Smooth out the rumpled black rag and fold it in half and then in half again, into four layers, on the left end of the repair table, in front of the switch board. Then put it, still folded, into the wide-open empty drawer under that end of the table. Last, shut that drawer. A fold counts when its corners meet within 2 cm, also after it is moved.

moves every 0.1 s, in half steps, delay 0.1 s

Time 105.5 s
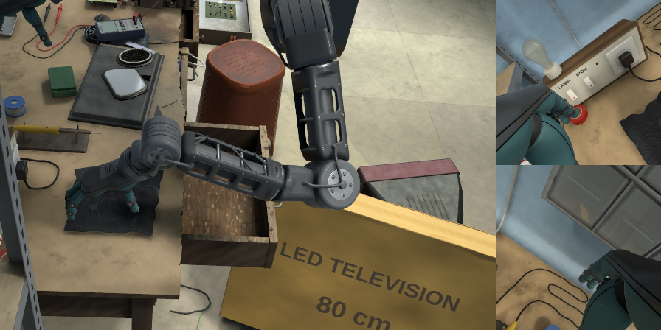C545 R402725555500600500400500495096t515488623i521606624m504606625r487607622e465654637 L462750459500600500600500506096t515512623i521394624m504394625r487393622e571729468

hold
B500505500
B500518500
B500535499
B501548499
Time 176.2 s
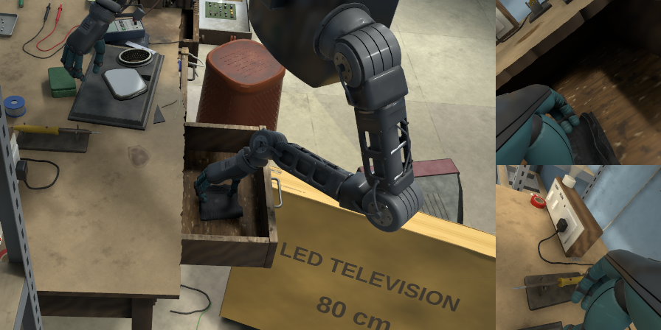C545 R436752567500600500434500425028t515525624i521568625m504568626r487569622e472681672 L522815535500600500600500505058t515485624i520410622m505413623r487417622e609743473

Lt500501501i501504503m500497501r500502500
L504500498t501492500i500511503m500502501
L502480500t501485499i500514502m500505501
L504456498t501480497i500515500m500507500
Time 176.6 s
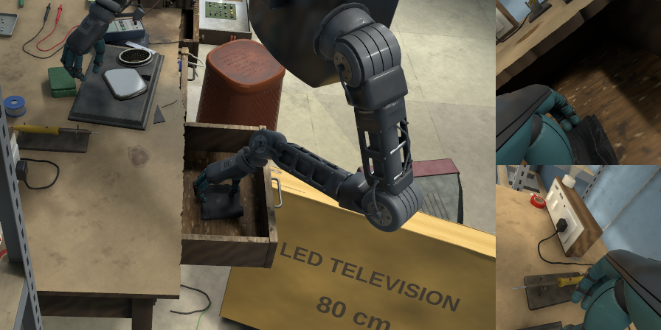C545 R436752567500600500434500425028t515525624i521568625m504568626r487569622e472681672 L522815535500600500600500505062t515488624i521411624m505410625r487419622e609743473

L511426489t501485498i500510500m500506500r500501500
L522412478t499512501i500497500r500498500e523474464
L536410465i500493501e530462450
L543418457e534454443
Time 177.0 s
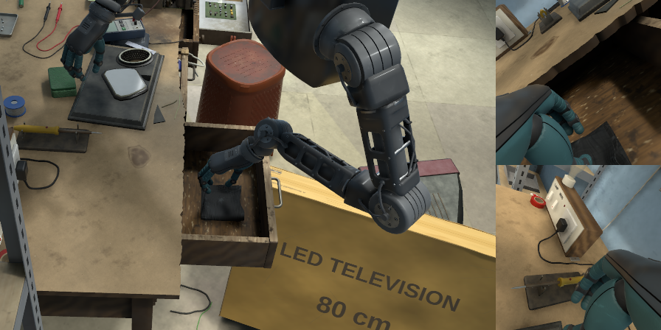C545 R436752567500600500434500425028t515525624i521568625m504568626r487569622e472680672 L524802533500600500600500505036t516472623i521424625m505417625r487419622e613740469

L541432459
L534450469
L517472485
hold
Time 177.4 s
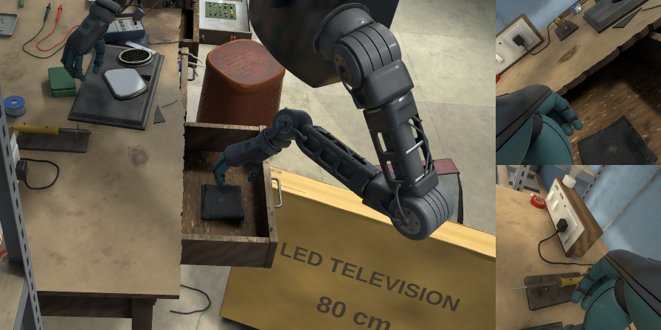C545 R436752567500600500434500425028t515525624i521568625m504568626r487569622e472681672 L532788525500600500600500505055t514488624i521418626m505418625r487417622e619731459

L500500500
L500502500
L504502500t501494501i500505500m499504501r500505500
L522500502500500504500
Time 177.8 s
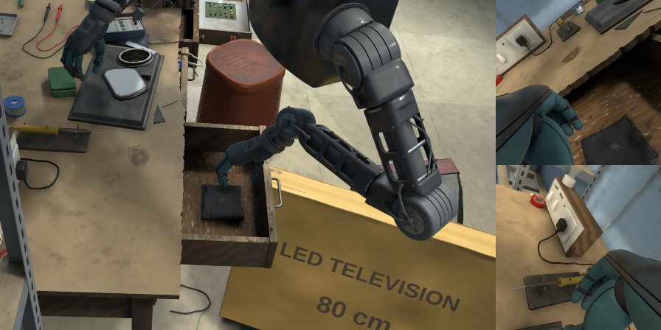C545 R436752567500600500434500425028t515525624i521568625m504568626r487569622e472681672 L533787525500600500600500505055t514488624i521418626m505418625r487417622e619730458

L544500505499500510500t500495500i500505500m500505500r500505500
L575502506499500516500t500496500i500505500m500505500r500505500
L593502509499500520500t500496500i500506500m500506500r500505500
L603502512500500522500t500496500i500506500m500505500r500505500e544434477
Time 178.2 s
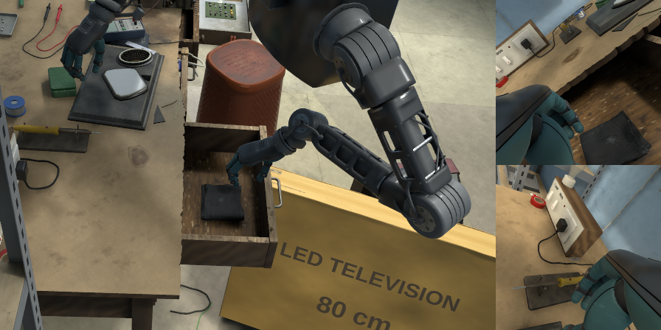C545 R436752567500600500434500425028t515525624i521568625m504568626r487569622e472681672 L541787525494600499600506506043t515482625i521424626m504423625r487423622e625724456

L603502512498500522500t500496500i500506500m500505500r500505500
L599512513498502524500t500495500i500506500m500505500r500505500
L593524515498502528500i500506500m500505500r500505500
L573552515500502526500t500495500i500506500m500505500r500505500
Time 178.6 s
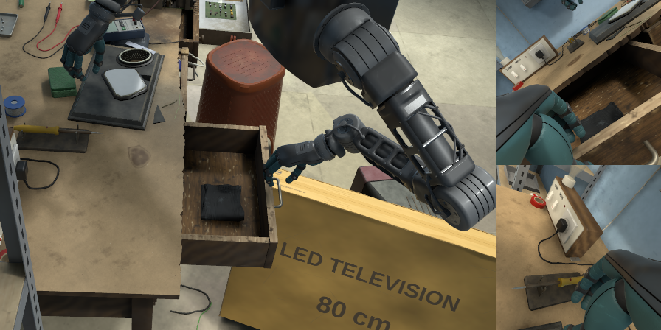C545 R436752567500600500434500425028t515525624i521568625m504568626r487569622e472680672 L561788528478598498597522505031t515477625i521431626m504430625r487430622e633712452

L547576517500500522500t500495500i500506500m500505500r500505500
L517594515499500520500t500494500i500506500m500505500r500505500
L499594512499500518500t500495500i500506500m500505500r500506500
L484574505t500495500i500506500m500506500r500506500
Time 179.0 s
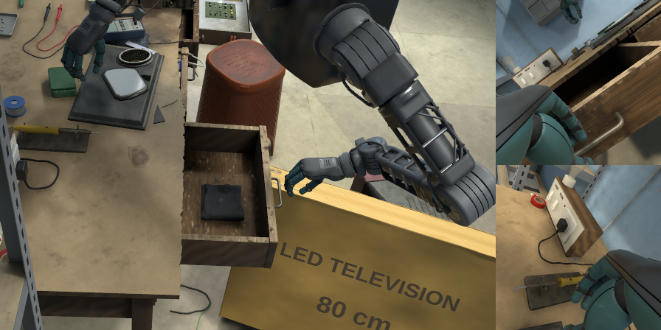C545 R436752567500600500434500425028t515525624i521568625m504568626r487569622e472681672 L572801531462593498592538504019t515471625i521439626m504436626r487436622e634717458

L476548502t500494500i500507500m500506500r500506500
L482522499500500500500t500494500i500507500m500505500r500506500
L484510497t500494499i500506499m500502501r500506500
Lt499494500m500501502r500506500
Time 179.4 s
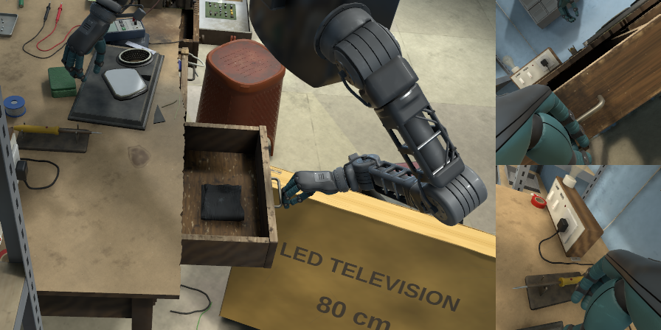C545 R437752567500600500434500425028t515525624i521568625m504568626r487569622e472681672 L569812532458591498590542504002t516465625i521446626m504448623r487443622e632724464

Lt499495500m500500502
L490502497t500495500
L480500498t501495498i500503499m500499501
L466500497t500495498
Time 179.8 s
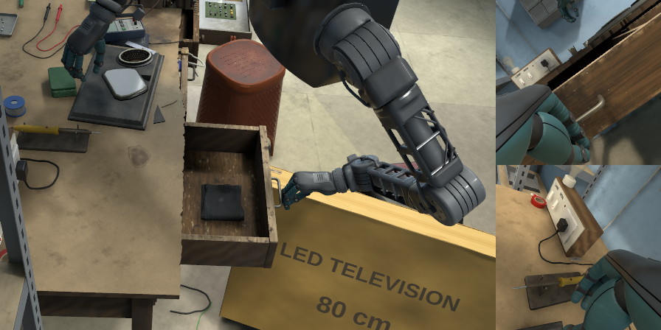C545 R436752567500600500434500425028t515525624i521568625m504568626r487569622e472681672 L569812532457590498590543504000t515460625i521449626m504452624r487449622e632724464

L446500496t500495498
L421502496
L401502493
L393502494
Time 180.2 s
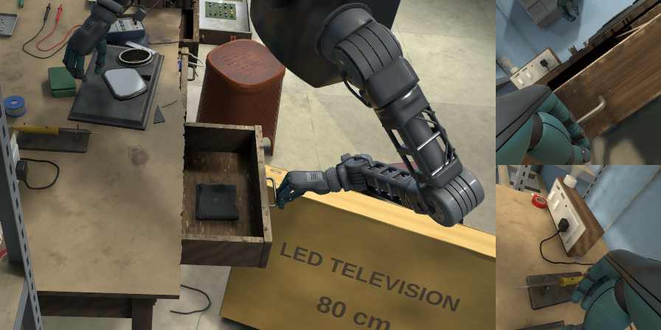C545 R437752567500600500434500425028t515525624i521568625m504568626r487569622e472680672 L563812532457590498590543504000t515461625i521449625m505456622r488450621e630725464

L391502494
L391502494e466532507
L389502494e462532507
L389502492
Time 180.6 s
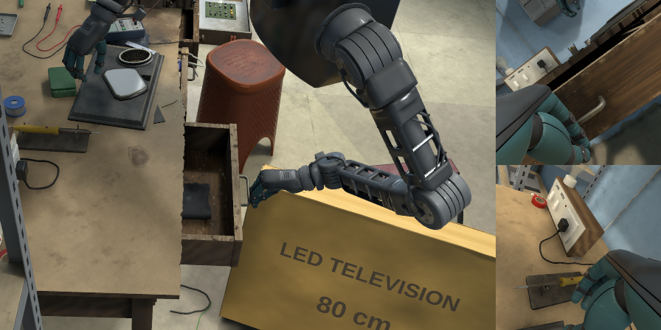C545 R437752567500600500434500425028t515525624i521568625m504568626r487569622e472681672 L545812531457590498590543504000t515461625i521449625m505456622r488450621e626730466

L391502494
L393502494
L393500494
L393500492
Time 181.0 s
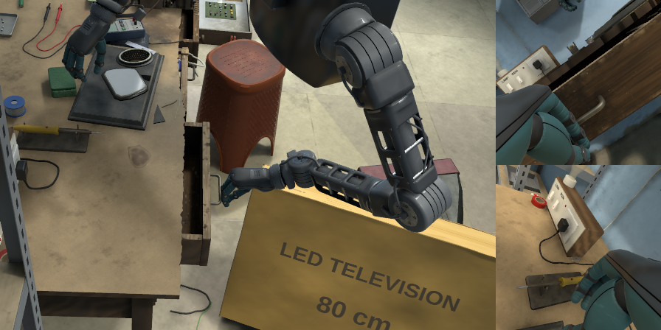C545 R437752567500600500434500425028t515525624i521568625m504568626r487569622e472680672 L526812530457590498590543504000t515461625i521449625m505456622r488450621e619736468

L401500493
L411500495
L433500495
L452500496
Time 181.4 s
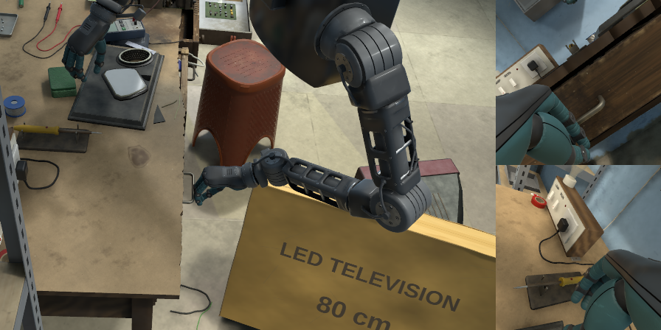C545 R437752567500600500434500425028t515525624i521568625m504568626r487569622e472680672 L510812529457590498590543504000t515461625i521449625m505456622r488450621e611742472

L464500497
L466500497
hold
hold
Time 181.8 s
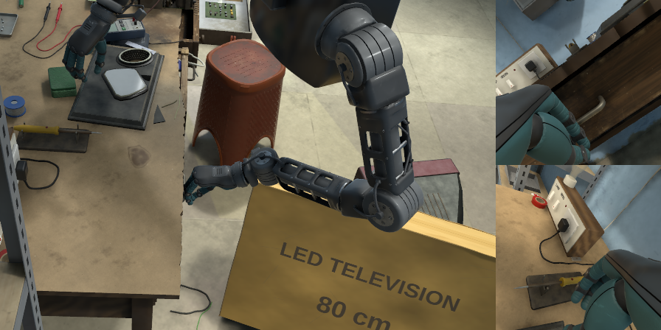C545 R437752567501600500434500425028t515525624i521568625m504568626r487569622e472680672 L505812529457590498590543504000t516461625i521449625m505458622r488452621e608744473

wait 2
Lt500495498
Lm499491504
hold
L486500497t500496499i500501500m499489504r499495501e491502491
L508498497t500506500i500491501m498481505r498486502
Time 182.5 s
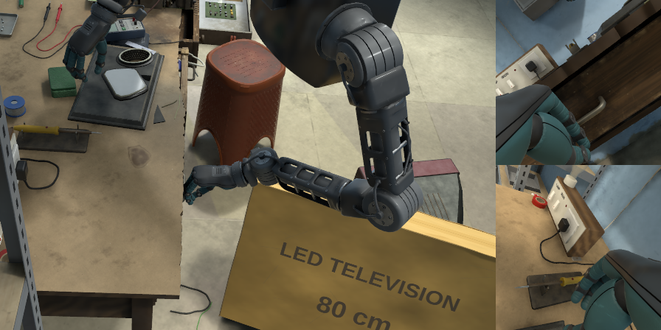C545 R437753567501600500434500425028t515525624i521568625m504568626r487569622e472680672 L505812529457590498590543505000t516461624i521450625m505459621r488453620e608744473

L536488495500502496500t499517500i501481501m498471505r497475503
L565468487500500494500t499521500i501477500m498470504r499479502
L578448474501500488500i500482500m500477501r502490499
L569428459501500480500i499491499m501491499r502493498
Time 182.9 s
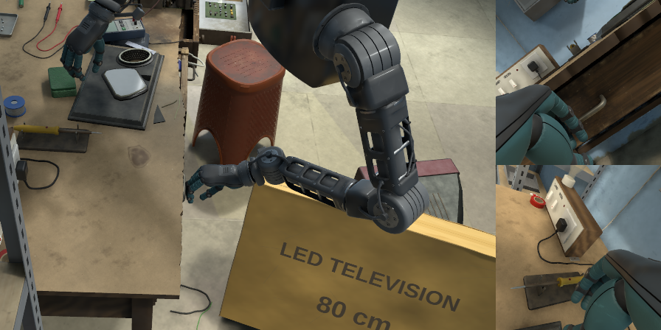C545 R436752568500600500434500425028t515525624i521568625m504568626r487569622e472681672 L511809528458591498591542504025t516474625i522433626m503433626r485431623e613740470

L548414448502500474500e529438426
L538408445502500474500m501501500e516436423
L534416451500500476500e509438429
L533432461501500480500e506448445
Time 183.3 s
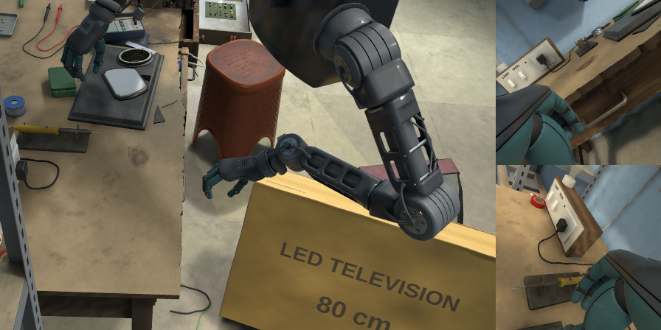C545 R436752567500600500434500425028t515525624i521568625m504568626r487569622e472680672 L523794519473596499596527505042t515482624i521425625m504424625r487425621e620728456

L522454474501500488500
L509478487500500494500
hold
hold
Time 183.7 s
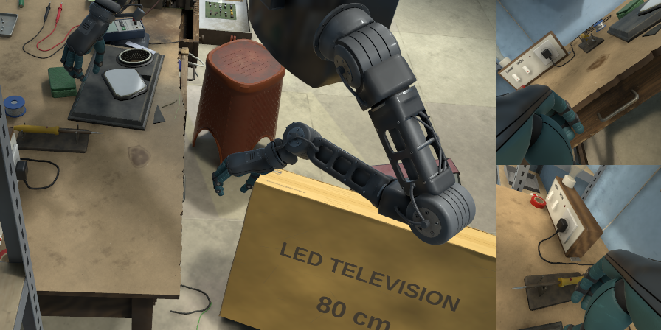C545 R436752567500600500434500425028t515525624i521568625m504568626r487569622e472681672 L529783513483598499598517505042t515482624i521425625m504424626r487424621e621720447

hold
hold
hold
hold
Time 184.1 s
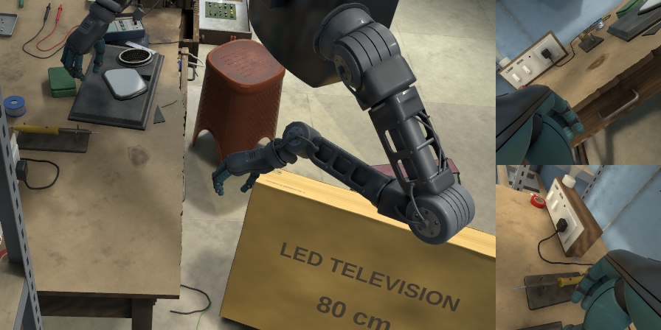C545 R436752567500600500434500425028t515525624i521568625m504568626r487569622e472681672 L529783513483599499598517505042t515482624i521425625m504424626r487424621e621720447

hold
hold
hold
hold
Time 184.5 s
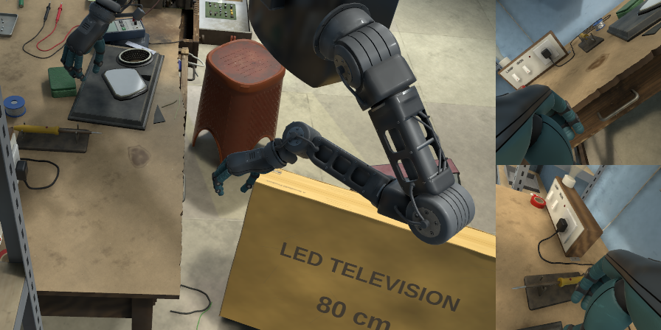C545 R436752567500600500434500425028t515525624i521568625m504568626r487569622e472681672 L529783513483598499598517505042t515482624i521425625m504424626r487424621e621720447

hold
hold
hold
hold
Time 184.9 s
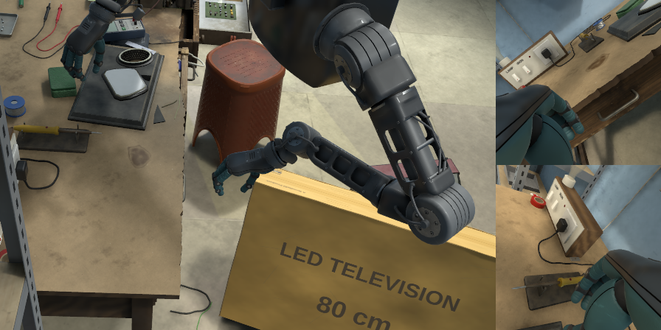C545 R436752567500600500434500425028t515525624i521568625m504568626r487569622e472681672 L529783513483598499598517505042t515482624i521425625m504424626r487424621e621720447

done
